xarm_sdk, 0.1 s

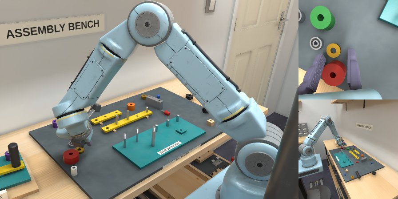R 530 206 64, 31 -43 -85, -82 -58 0, 42. Base. Camera -161 614 622, 64 -63 -44, -68 -73 5
arm.set_servo_cartesian([530.3, 205.5, 64.0, -179.7, -32.2, -54.9])
arm.set_gripper_position(496)
base.move(0.0, 0.0, 0.0)

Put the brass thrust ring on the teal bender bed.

arm.set_servo_cartesian([537.5, 211.1, 62.2, -179.7, -32.2, -47.6])
base.move(0.0, 0.2, 0.0)
